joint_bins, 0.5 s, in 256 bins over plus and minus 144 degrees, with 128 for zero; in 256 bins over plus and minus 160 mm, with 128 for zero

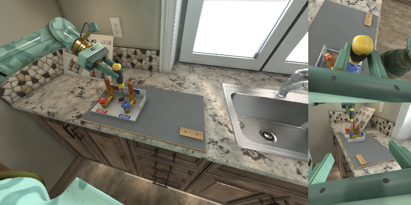R joints 3 40 40 125 -83 100 -90, 340 -294 266, 30 95 -7, 91 -27 31, 110. L joints 88 78 -69 98 -70 90 -88, 455 310 247, 14 -79 -59, -99 -17 0, 32. Torso joints 344. Base. Camera 140 31 470, 67 27 -69, 38 -93 0

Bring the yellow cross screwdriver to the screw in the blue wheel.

128 128 128 128 128 128 128 255 130 122 126 119 123 143 112 0 128 128 128 128
